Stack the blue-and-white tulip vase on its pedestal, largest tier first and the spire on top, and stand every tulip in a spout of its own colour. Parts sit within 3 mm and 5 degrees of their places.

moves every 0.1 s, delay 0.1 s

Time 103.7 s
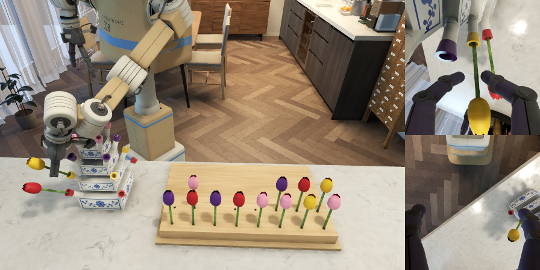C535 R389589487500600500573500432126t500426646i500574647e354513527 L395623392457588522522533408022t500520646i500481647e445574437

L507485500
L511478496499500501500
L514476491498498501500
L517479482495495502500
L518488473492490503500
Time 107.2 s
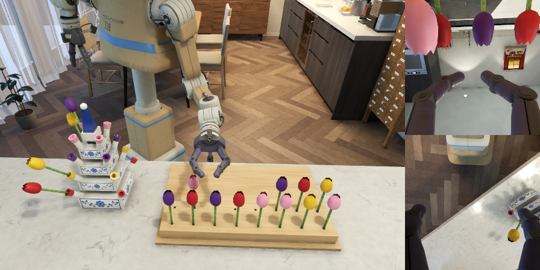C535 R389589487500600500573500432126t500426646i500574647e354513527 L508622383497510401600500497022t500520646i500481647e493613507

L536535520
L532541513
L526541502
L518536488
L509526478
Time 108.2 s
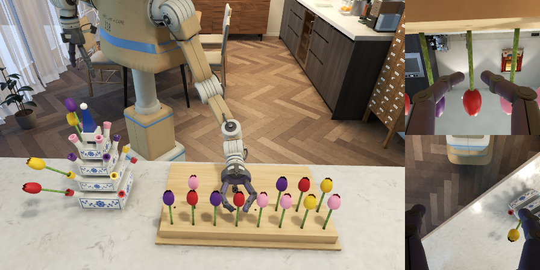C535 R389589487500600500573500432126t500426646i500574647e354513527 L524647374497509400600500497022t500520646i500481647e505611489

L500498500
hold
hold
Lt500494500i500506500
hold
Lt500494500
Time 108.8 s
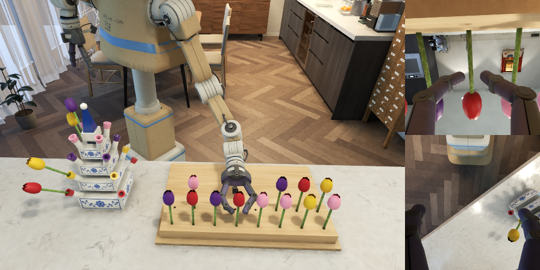C535 R389589487500600500573500432126t500426646i500574647e354513527 L524647373497509400600500497015t500516646i500484647e505611488

Lt500494500i500506500
Lt500494500i500506500
Lt500494500i500506500
Lt500494500i500506500
Lt500497498i500505497
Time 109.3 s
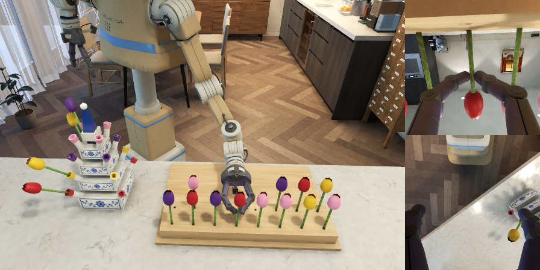C535 R389589487500600500573500432126t500426646i500574647e354513527 L524647373497509400600500497003t500509647i500490648e505611489

Lt500495497i500510495
hold
Lt500493497i500511496
Li500510496e509497501
Le516493502
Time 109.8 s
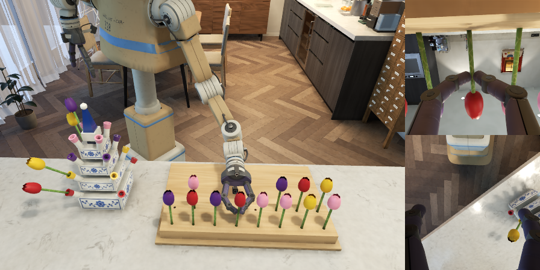C535 R389589487500600500573500432126t500426646i500574647e354513527 L524647373497509400600500497001t500509646i500491647e506610489

Le519491502
Le518491499
Le518491497
L500494502e516491498
L500485502e514492503
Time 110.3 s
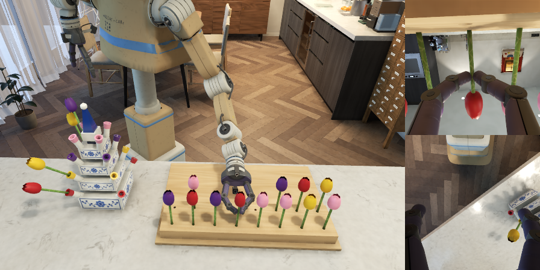C535 R389589487500600500573500432126t500426646i500574647e354513527 L524646373497509400600500497001t500509646i500491647e515606490

L499476502
L499472502
L500474505
L500479514
L498483526
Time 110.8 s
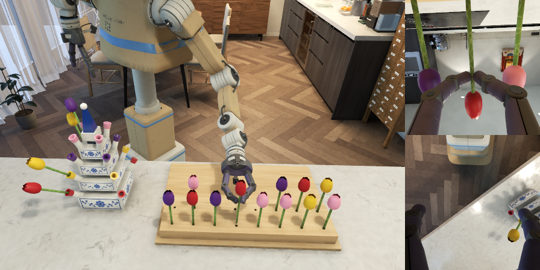C535 R389589487500600500573500432126t500426646i500574647e354513527 L524635376497509400600500497001t500509646i500491647e521602497

L495484540
L491485549
L488487555
L484489555498501500500
L480491554497501500500
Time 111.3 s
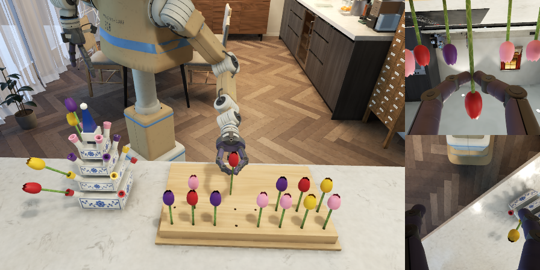C535 R389589488500600500573500432126t500426646i500574647e354513527 L519629400497509400600500497001t500509646i500491647e521596520

L477493553496501500500
L473496552496501499500
L471497551495502499500
L468499548494503499500
L465501545493504499500e483488523
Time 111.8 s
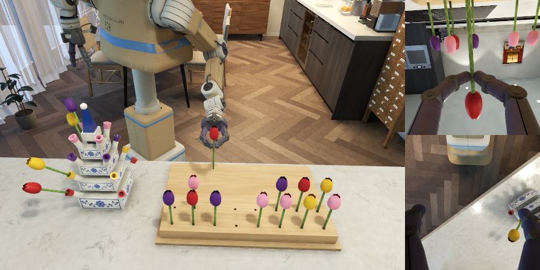C535 R389589487500600500573500432126t500426646i500574647e354513526 L505627426495503400600498495001t500509646i500491647e510588541

L462502544493504498500e493488515
L460503543493505496500e501490508
L458505541493506495500e502495503
L456506537494507495500e501500500
L453506535495508495500e501504496
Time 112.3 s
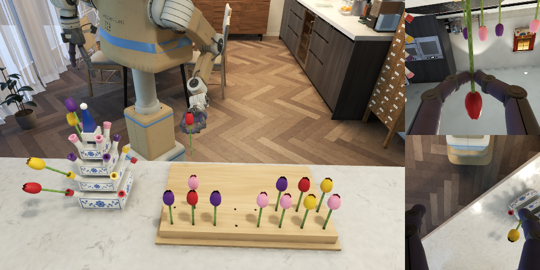C535 R389589487500600500573500432126t500426646i500574647e354513526 L484629446487493401599491487001t500509646i500491647e508584546

L451506532495508494500e498507495
L450506528495509492500
L448507525495510491500e497513491
L447507522496510491500e498515487
L447507519497511490500
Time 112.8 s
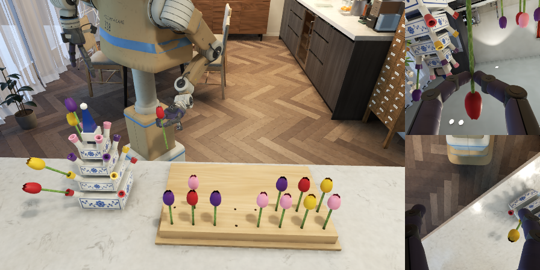C535 R389589487500600500573500432126t500426646i500574647e354513526 L458632460471488405594477474001t500509646i500491647e506589542

L446506515497512489500
L446505512497512488500
L446504508497512487500
L447503505498513486500
L447502502499514486500
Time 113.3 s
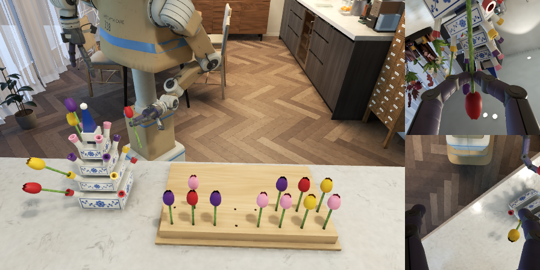C535 R389589487500600500573500432126t500426646i500574647e354513526 L428635465450493414579456458001t500509646i500491647e504598534

L451500499499514486500
L453498495499514485500
L454496492499514485500
L451494487499513486500
L452491483499511488500
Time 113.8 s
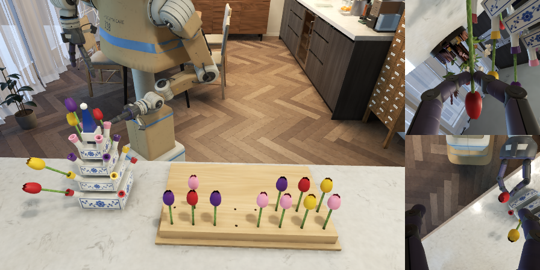C535 R389589487500600500573500432126t500426646i500574647e354513526 L402635462431506428554437443001t500509646i500491647e501606521

L455487479500507492500
L463485479500504495500
L474485480
L486489484
L497497488
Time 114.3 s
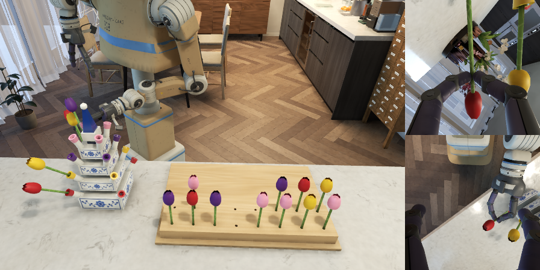C535 R389589487500600500573500432126t500426646i500574647e354513526 L386630451427512433544433440001t500509646i500491647e490612512

L503503492
hold
L501500500
hold
hold
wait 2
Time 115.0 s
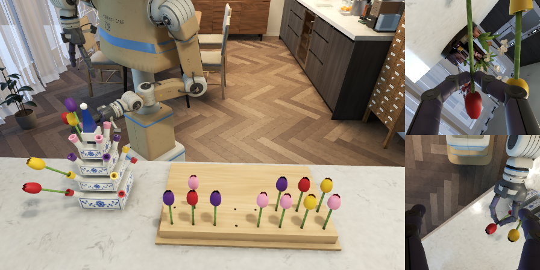C535 R389589487500600500573500432126t500426646i500574647e354513526 L386631449427512433544433440001t500509646i500491647e491613510

L500500501
L500500500
hold
L500499501
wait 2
L504502500
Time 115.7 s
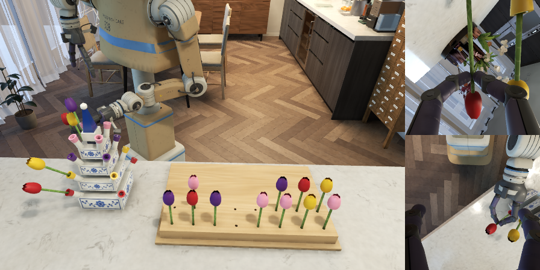C535 R389589487500600500573500432126t500426646i500574647e354513526 L386631448427512433544433440001t500509646i500491647e490613510

L508507498500501501500
L510511496
L510513494
L509513493
L508511493
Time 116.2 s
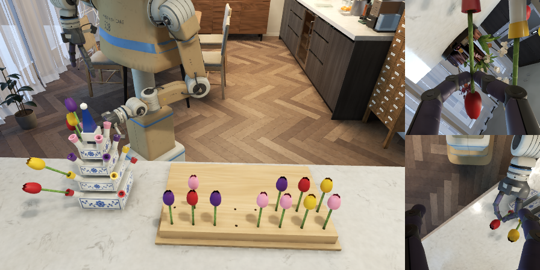C535 R389589487500600500573500432126t500426646i500574647e354513526 L391637445426511433544434440001t500509646i500491647e494613507

L507509494
L505507496
L503504498
hold
hold
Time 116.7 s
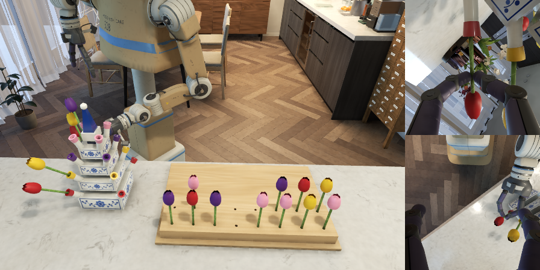C535 R389589487500600500573500432126t500426646i500574647e354513526 L393641443426512433544434440001t500509646i500491647e495613505

Li500509497
Lt500497499i500504499
Lt500501500i500499500
Lt500503500i500498500
Lt500505500i500496500
Lt500511499i500490499
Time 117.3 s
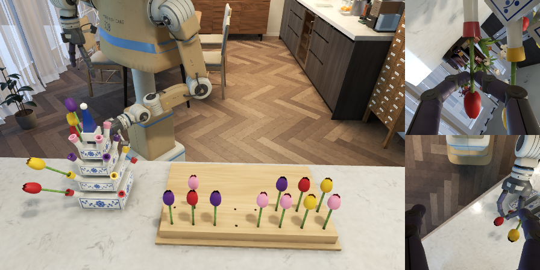C535 R389589487500600500573500432126t500426646i500574647e354513526 L393641443426512433544433440005t500511646i500489647e495613505

Lt500509500i500491499
Lt500506500i500494499
Lt500501500i500498500
L505498506
L512497512
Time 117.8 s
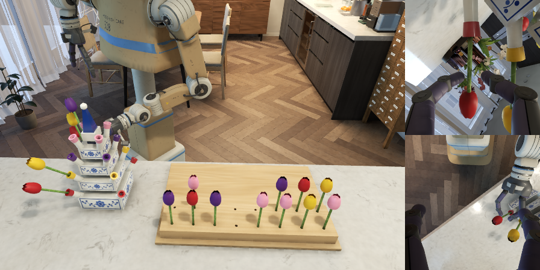C535 R389589487500600500573500432126t500426646i500574647e354513526 L393641443426512433544434440022t500520646i500481646e495613505

L521496516500499500500
L528495517500498501500e521490517
L538495513501495503500
L546496506503491506500
L551497499504487508500
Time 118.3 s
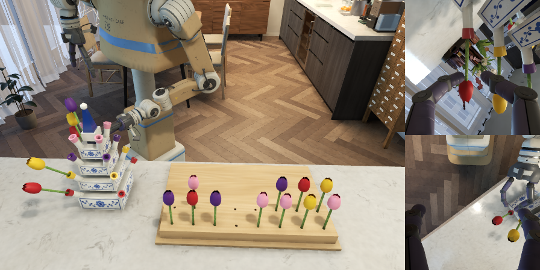C535 R389589487500600500573500432126t500426646i500574647e354513526 L408639449429511430548436441022t500519646i500481647e507607513

L551498494504485509500
L551499489504484509500
L550500485505483509500
L549500482506483509500
L549500480506483509500
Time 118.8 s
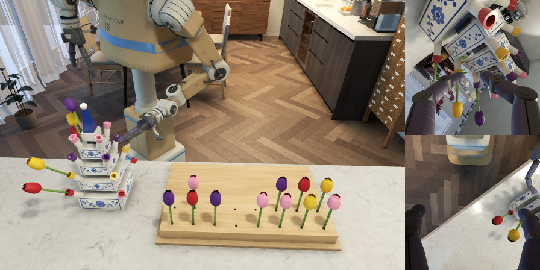C535 R389589487500600500573500432126t500426646i500574647e354513526 L435639443449509415572450452022t500519646i500481647e513600522

L549501479505484508500
L548501477505484508500
L547501476506484508500
L546501475506484507500
L546501474506484507500
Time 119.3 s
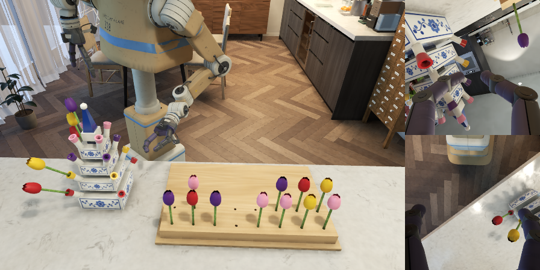C535 R389589487500600500573500432126t500426646i500574647e354513526 L460640431473512405589466470022t500519646i500481647e514598525

L546500472506483507500
L544500472506484507500
L544500472507484507500
L544500471507484507500
L544500470507484507500
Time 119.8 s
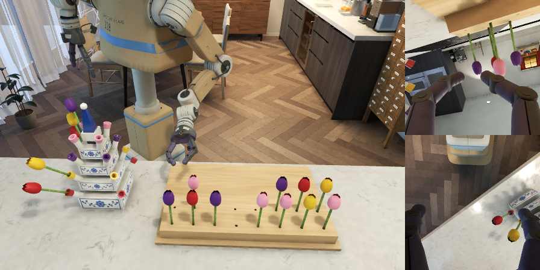C535 R389589487500600500573500432126t500426646i500574647e354513526 L485642415498522402598481494022t500519646i500481647e515599521

L544499470507484507500
L544499469507483507500
L543498469508483507500
L542498470508483507500
L542498470508483507500
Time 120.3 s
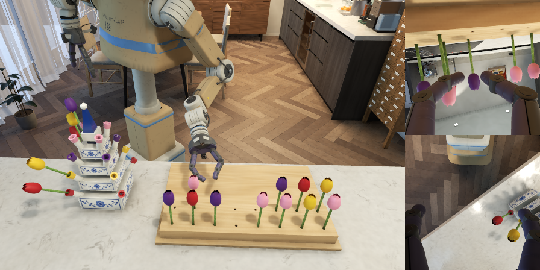C535 R389589487500600500573500432126t500426646i500574647e354513526 L508642398522535409598492521022t500519646i500481647e517603509

L541498470508484507500
L540497470507486506500
L538496471506489505500
L533497476504492504500
L525498482503495502500
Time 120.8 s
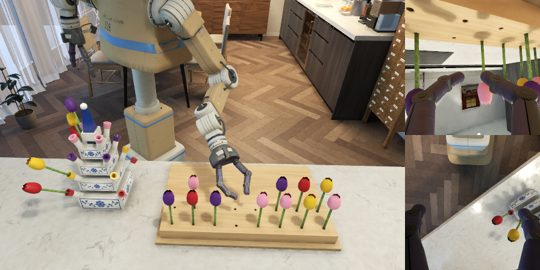C535 R389589487500600500573500432126t500426646i500574647e354513527 L530643382539548421590499544022t500519646i500481647e520603493

L518501485501497501500
L512504485
L509507486
L507507488
L504504493
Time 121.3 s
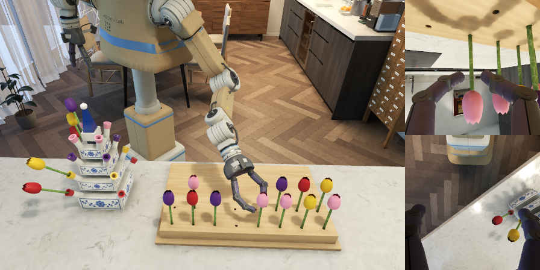C535 R389589487500600500573500432126t500426646i500574647e354513527 L538646374541550424588500547022t500519646i500481647e519603484

L501500498
hold
hold
Lt500498500i500502500
Lt500495500i500505500
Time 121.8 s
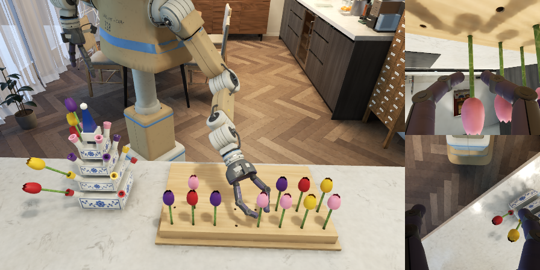C535 R389589487500600500573500432126t500426646i500574647e354513527 L538646372541550424588500547021t500519646i500481647e519603483

hold
Lt500496500i500505500
Lt500496500i500505500
Lt500496500i500505500
Lt500496500i500505500
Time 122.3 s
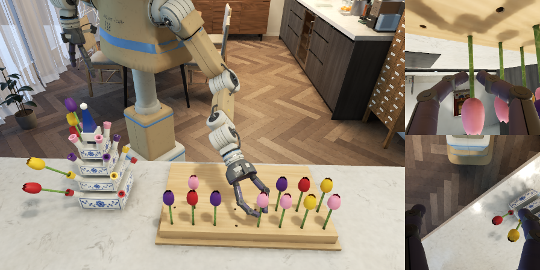C535 R389589487500600500573500432126t500426646i500574647e354513527 L538646372541550424588500547007t500512646i500488647e519603483

Lt500496500i500505500
Lt500495500i500505500
Lt500498499i500505498
Lt500496497i500509495
L500491502t500496497
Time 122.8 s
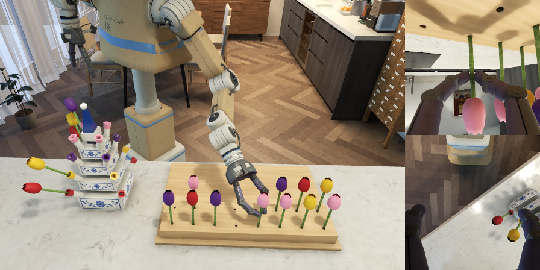C535 R389589487500600500573500432126t500426646i500574647e354513527 L538646372541550424588500547003t500510646i500491647e519603483

L500481502t500493497i500510496
L500472501500500500500i500509497
L499468502t500493498
L491465505500504499500
L480463510500508499500
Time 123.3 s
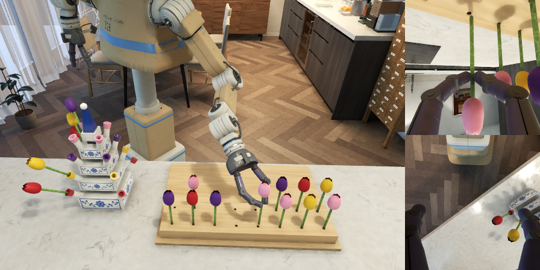C535 R389589487500600500573500432126t500426646i500574647e354513527 L537634373539550423589499545001t500509646i500491647e523600486

L473464515500513498500
L470468516499517497500
L471474516499519497500
L473477515499520497500
L475480514500520497500
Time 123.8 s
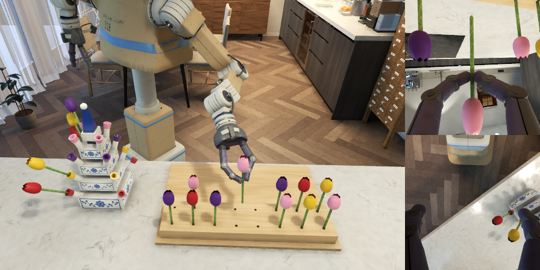C535 R389589487500600500573500432126t500426646i500574647e354513527 L522619380519548414598494518001t500509646i500491647e529595496

L477482513500520497500
L477483513500521497500
L477484513500520498500
L476483513500520498500e512484501
L476483513500520497500e505493499
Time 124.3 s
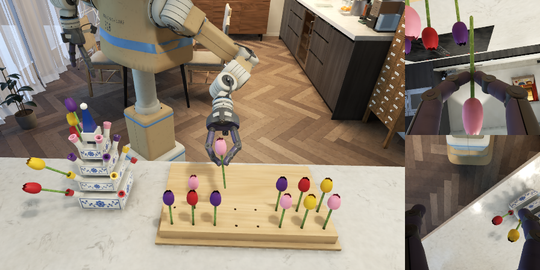C535 R389589487500600500573500432126t500426646i500574647e354513527 L510610386491548413598489484001t500509646i500491647e537585499

L476482514501520497500e503497497
L476482514501520497500e504495494
L475482514500520497500e504494491
L474482514500520497500e505494489
L473482515501520497500e504495485
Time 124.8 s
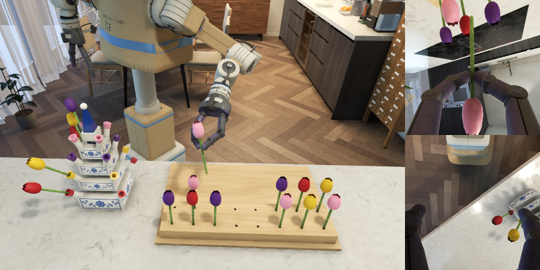C535 R389589487500600500573500432126t500426646i500574647e354513527 L496602392464550421586484451001t500509646i500491647e539583497

L473481515501520497500e506491482
L472481515501519497500e505491480
L471481515501519497500e504492477
L470480515501519497500
L470481516501520497500
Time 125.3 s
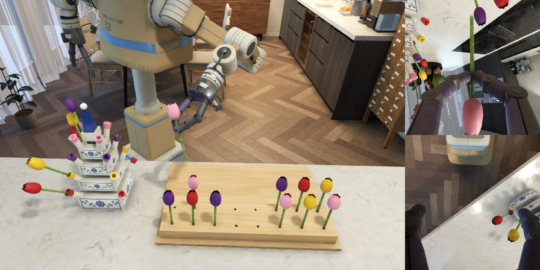C535 R389589487500600500573500432126t500426646i500574647e354513527 L480593400443554438563480425001t500509646i500491647e542578486

L469481517501520497500
L468480517501520498500
L466480517501519497500
L465480518501519497500
L464481518501520497500
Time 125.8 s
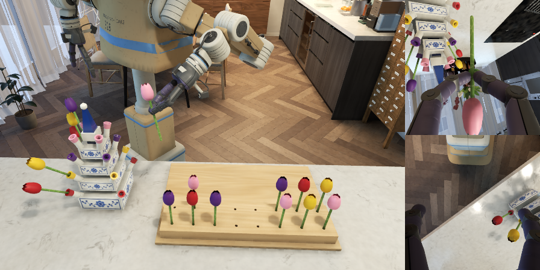C535 R389589487500600500573500432126t500426646i500574647e354513527 L463584409429559462532479408001t500509646i500491647e543568471

L464481518501520497500
L462481519502519497500
L461481519502519497500
L460482519502519497500
L458482519502520497500
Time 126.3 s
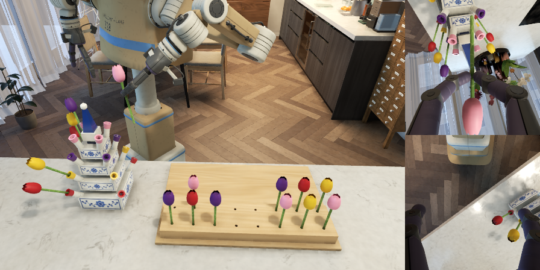C535 R389589487500600500573500432126t500426646i500574647e354513527 L443576418424564490498482402001t500509646i500491647e537553452

L456484520502520496500
L456486519502519496500
L454490518502519496500
L453493516503519496500
L454500513503517496500t500495498i500511495e453462476
